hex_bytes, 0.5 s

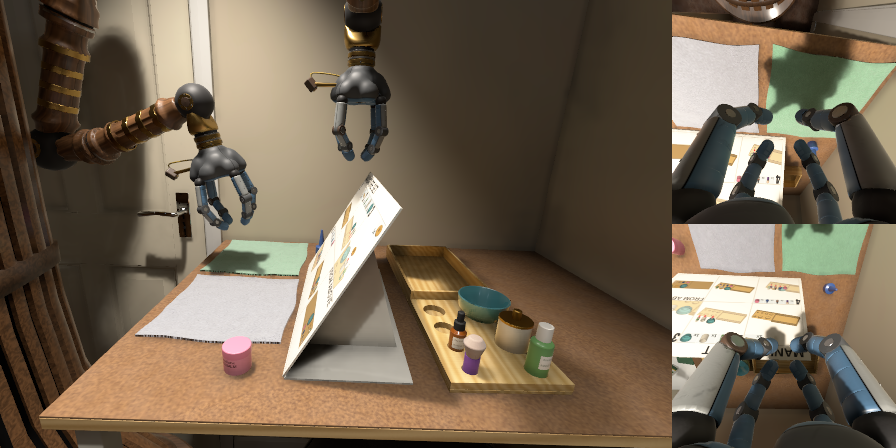R 52 36 758, 2 100 0, 69 -1 73, 32, tips 0 -25 179, 26 0 179, 0 26 179, -26 0 179. L -246 211 786, 28 96 3, -76 19 63, 52, tips 0 36 179, 36 0 179, 0 -36 179, -35 0 179. Base. Camera 349, 1 27 96, 100 -4 0

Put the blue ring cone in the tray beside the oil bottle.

C828EDB787E476D805D678008008008008008008008008008008008007FA806801800800800BBA800800800800800800800800800800800800800800800
